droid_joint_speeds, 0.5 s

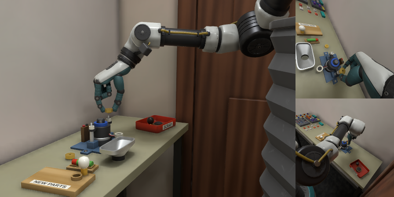R joints 3 45 91 55 -58 -18, 455 -455 99, 0 0 -100, 96 27 0, 9, tips 16 30 124, 16 63 125, 7 45 62, -10 43 56, -22 42 51. Torso joints 452. Base. Camera 349 397 284, -1 -98 -18, -100 1 0

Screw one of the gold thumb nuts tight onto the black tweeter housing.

[0.01, -0.01, -0.02, 0.00, 0.00, -0.02, 1.00, 0.000, 0.000, 0.000, 0.000, 0.000, 0.000, 0.000, 0.000, 0.000, 0.000, 0.000, 0.000, 0.000, 0.000, 0.000, 0.000, 0.000, 0.000, 0.000]
